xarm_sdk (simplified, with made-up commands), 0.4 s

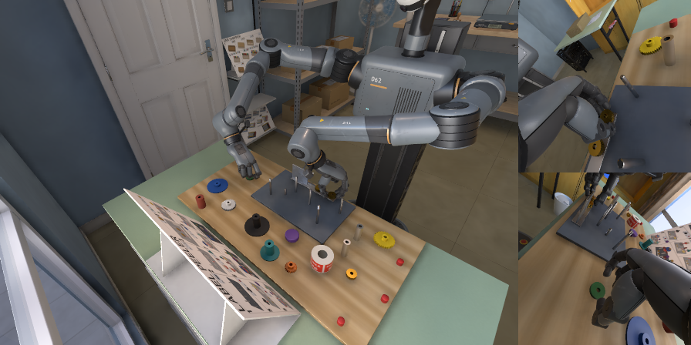R 556 -300 30, 0 -1 -100, 20 98 -1, 25, tips 17 17 107, 27 75 109, 6 44 75, -13 40 66. L 452 -4 45, 0 0 -100, 73 -69 0, 25, tips 17 -26 123, 25 -69 125, 6 -68 125, -13 -42 57. Base. Camera 1032 287 662, -52 -57 -64, -70 71 -6
right.set_servo_cartesian([555.9, -300.3, 30.1, -179.6, 0.2, 168.2])
right.set_gripper_position(224)
right.move_thumb(17.2, 17.4, 107.3)
right.move_index(26.5, 74.8, 109.1)
right.move_middle(5.6, 43.5, 75.3)
right.move_ring(-13.1, 40.5, 66.3)
left.set_servo_cartesian([451.6, -4.5, 44.6, 179.7, -0.1, 46.7])
left.set_gripper_position(226)
left.move_thumb(17.3, -26.2, 123.4)
left.move_index(25.5, -68.7, 124.8)
left.move_middle(5.6, -67.6, 125.2)
left.move_ring(-13.4, -41.5, 57.5)
base.move(0.0, 0.0, 0.0)

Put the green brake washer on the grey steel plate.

right.set_servo_cartesian([556.3, -299.8, 30.2, -179.6, 0.2, 168.2])
right.set_gripper_position(226)
right.move_thumb(17.3, 17.6, 107.5)
right.move_index(26.6, 75.0, 109.2)
right.move_middle(5.6, 43.5, 75.4)
right.move_ring(-13.1, 40.5, 66.5)
left.set_servo_cartesian([451.7, -2.8, 44.1, 179.9, 0.0, 98.0])
left.set_gripper_position(269)
left.move_thumb(17.2, -25.7, 123.4)
left.move_index(25.5, -68.5, 124.7)
left.move_middle(5.6, -68.1, 124.6)
left.move_ring(-13.2, -40.5, 66.4)
